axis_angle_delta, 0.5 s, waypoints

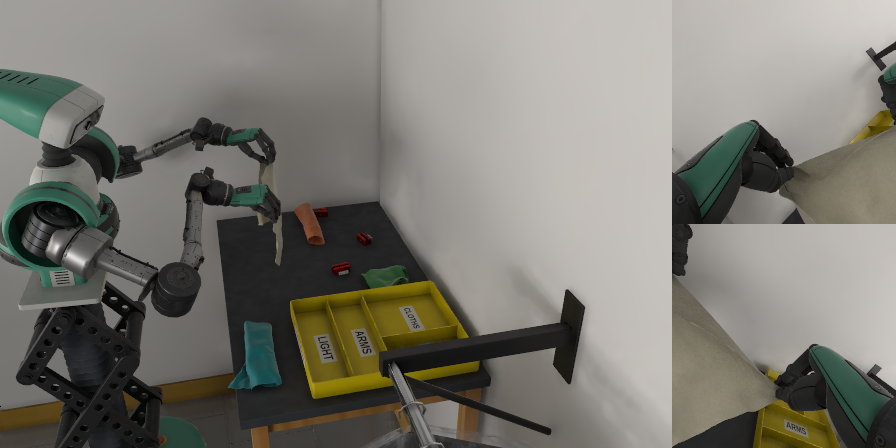R 516 28 286, 51 10 -85, 86 -8 50, 0, tips 13 42 125, 23 50 125, 4 50 126, -13 47 122, -28 49 109. L 533 237 362, 62 -23 -75, -70 28 -66, 0, tips 13 -36 125, 20 -50 125, 4 -51 126, -12 -47 122, -27 -49 109. Base. Camera 407 -1528 1069, 16 87 -47, 98 -19 -3

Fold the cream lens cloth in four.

right position: -1.7 -0.2 1.4; rotation: -0.85 0.03 0.52 15.2; thumb: 0.4 2.1 -0.9; index: -0.2 -1.2 -0.5; middle: 0.0 -0.7 -0.3; ring: 0.0 0.0 0.0; little: 0.1 0.1 0.0
left position: -2.6 0.8 -3.5; rotation: 0.13 0.43 -0.89 5.5; thumb: 0.3 -2.1 -0.8; index: 0.0 1.1 -0.5; middle: 0.1 0.5 -0.3; ring: 0.0 0.0 0.0; little: 0.0 -0.1 0.0
base: 0.0 0.0 0.0
